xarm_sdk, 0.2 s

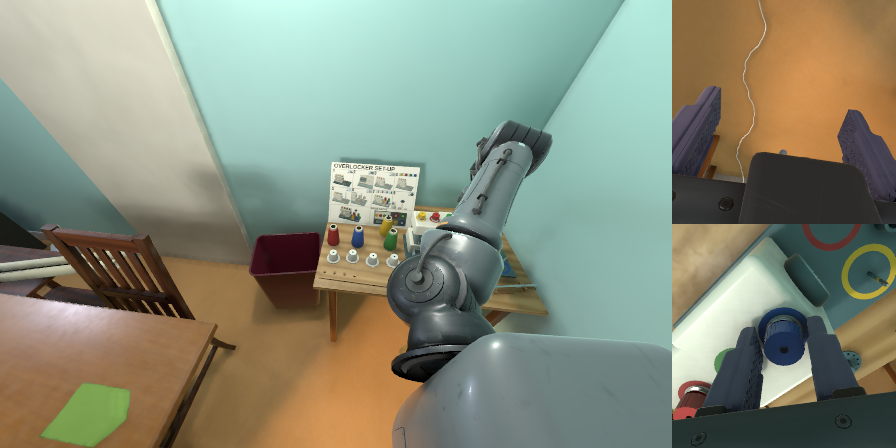R -298 -779 201, 0 0 -100, -83 56 0, 36. L 463 -7 9, 0 0 -100, 0 -100 0, 94. Base. Head -86 44. Camera 166 -82 803, 5 -72 -69, -100 -7 0
right.set_servo_cartesian([-298.5, -778.9, 201.4, 179.9, 0.1, -124.1])
right.set_gripper_position(330)
left.set_servo_cartesian([463.4, -7.5, 9.5, 180.0, 0.0, 0.0])
left.set_gripper_position(850)
base.move(0.0, 0.0, 0.0)
head.move(-86.0, 43.8)

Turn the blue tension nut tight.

right.set_servo_cartesian([-298.4, -778.8, 201.4, 179.9, 0.1, -97.6])
left.set_servo_cartesian([463.2, -7.1, 9.0, 180.0, 0.0, 0.0])
base.move(0.0, 0.1, 0.0)
